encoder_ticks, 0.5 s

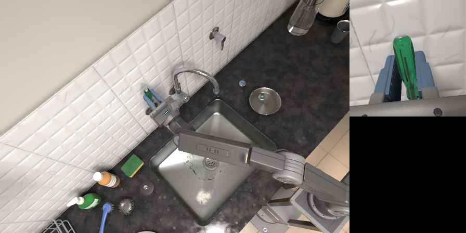R joints -29 45 55 48 -38 -50, 682 241 1247, 96 1 27, 1 -100 -1, 21. Camera 290 356 1914, 37 -17 -91, -67 -73 -14
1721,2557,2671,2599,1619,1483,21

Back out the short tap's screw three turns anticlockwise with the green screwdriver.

1805,2526,2823,1920,1649,2172,0
